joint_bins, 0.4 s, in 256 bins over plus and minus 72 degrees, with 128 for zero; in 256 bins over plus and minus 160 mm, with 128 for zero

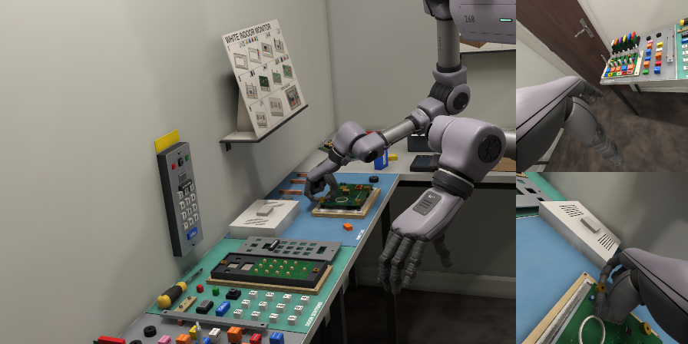R joints -17 12 93 -17 -48 51, 364 -401 32, 0 1 -100, 81 -59 0, 5, tips 16 31 109, 22 57 109, 5 45 63, -12 43 56, -28 40 51. L joints 22 23 85 23 -71 -2, 592 425 223, 0 0 -100, -100 0 0, 96, tips 15 12 123, 26 -105 124, 5 -106 125, -16 -106 122, -40 -102 103. Torso joints 674. Base. Camera 1113 1197 706, -31 -90 -30, -93 36 -11

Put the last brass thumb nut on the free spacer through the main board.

128 128 128 128 128 128 29 127 117 131 129 138 132 128 128 128 128 128 128 128 128 128 128 128 128 128 128 128 255 128 128 128 128 128 128 128 128 128 128 128 128 128 128 128 128 128 128 128
